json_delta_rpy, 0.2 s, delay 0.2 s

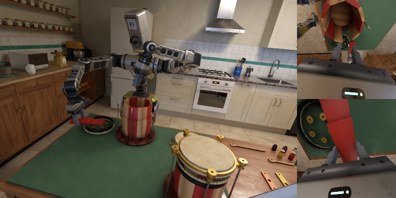R 576 -193 99, -9 11 -99, 99 11 -8, 54. L 468 97 332, 14 -27 -95, 98 -10 17, 32. Base. Camera 1272 341 572, -91 -19 -36, -23 97 8

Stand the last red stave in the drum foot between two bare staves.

{"right": {"position": {"x": -16.8, "y": 13.2, "z": 20.6}, "rotation": {"roll": 5.3, "pitch": 2.7, "yaw": 3.4}, "grip": 0.40}, "left": {"position": {"x": -10.6, "y": -10.0, "z": 5.9}, "rotation": {"roll": -0.9, "pitch": -2.8, "yaw": -4.6}, "grip": 0.33}}
